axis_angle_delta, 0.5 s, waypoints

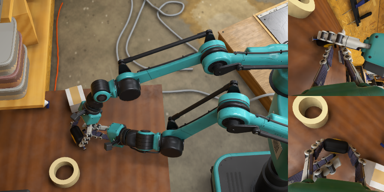R 898 -16 46, 45 22 -87, 45 -89 0, 74. L 855 -28 62, 86 -40 -32, 18 -35 92, 21. Camera 632 862 1728, 0 -53 -85, -100 5 -3

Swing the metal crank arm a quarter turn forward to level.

right position: 0.0 0.0 -0.1; gripper: 6.6
left position: -0.2 0.3 -0.2; gripper: 0.2
